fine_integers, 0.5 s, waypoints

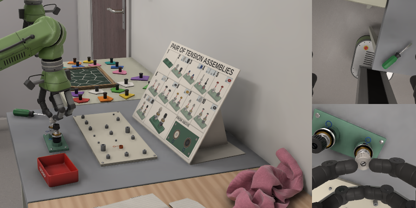R 400 -127 65, 6 3 -100, -45 89 0, 12, tips 18 -14 131, 18 14 131, -18 5 129, -18 -5 129. L 369 198 201, 0 0 -100, 20 -98 0, 126, tips 18 74 147, 18 -74 147, -18 -74 147, -18 74 147. Base. Camera 261 -1535 587, 28 90 -32, 96 -29 2
40008,-12705,6501,-7178,29913,305,1178,1794,-1422,13071,1842,1357,13072,-1842,523,12928,-1842,-525,12899,36900,19790,20118,-31235,-3205,75,12610,1842,7400,14657,1842,-7408,14653,-1842,-7408,14653,-1842,7408,14653,0,0,0

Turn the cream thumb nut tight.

40166,-13085,6485,-3731,30479,149,0,1894,78,12171,1842,-943,11572,-1842,-1377,11628,-1842,1225,11630,36918,19788,20112,-31236,-3205,72,12610,1842,7402,14657,1842,-7409,14653,-1842,-7409,14653,-1842,7410,14653,-10,-6,0
